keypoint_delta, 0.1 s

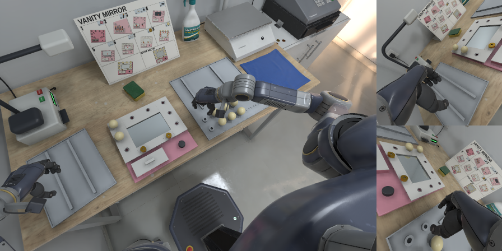R 82 640 389, -1 100 0, -87 -1 48, 31, tips 15 15 124, 15 78 126, 6 44 74, -10 40 66, -22 39 59. L -394 568 80, 0 100 0, 17 0 -99, 52, tips 15 -14 124, 20 -79 125, 4 -81 126, -13 -81 122, -28 -82 109. Base. Camera 1611, 3 90 44, 100 -3 0

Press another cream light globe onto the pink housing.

R546501516506499497498500501t500499500i500500500m499500499r500500500l500500500 L500500500500500505501500496t500500500i500500500m500500500r500500500l500500500 B500500500
